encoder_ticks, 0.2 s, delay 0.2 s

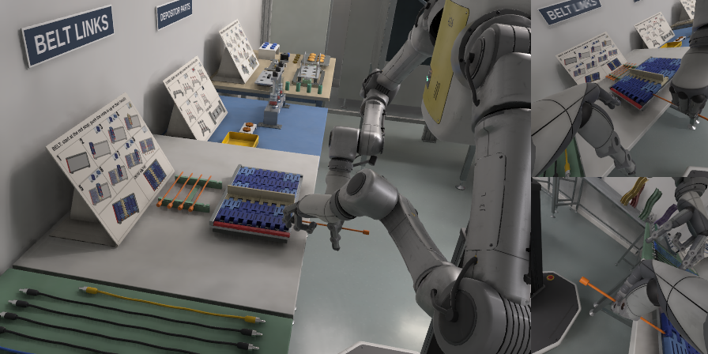R joints 17 46 -81 129 26 -48 -3, 271 -58 42, -1 0 -100, 3 100 0, 0, tips 17 43 134, 17 60 135, 7 48 71, -11 45 63. L joints 3 51 -70 136 -15 -56 71, 333 106 125, 0 -26 -97, -93 36 -10, 104, tips 9 10 133, 26 -110 136, 7 -113 135, -11 -44 71. Torso joints 941. Base. Camera 330 960 729, 13 -87 -48, -98 -18 6
2245,2569,1130,3513,2341,1500,2014,0,17,43,134,17,60,135,7,48,71,-11,45,63,2080,2629,1254,3598,1876,1416,2857,104,9,10,133,26,-110,136,7,-113,135,-11,-44,71,941,0,0,2048

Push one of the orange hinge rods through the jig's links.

2257,2569,1133,3505,2357,1505,2011,0,18,48,132,18,54,133,7,48,72,-11,45,63,2081,2629,1254,3597,1877,1417,2857,104,9,11,133,26,-113,135,7,-113,135,-11,-43,71,941,0,0,2048
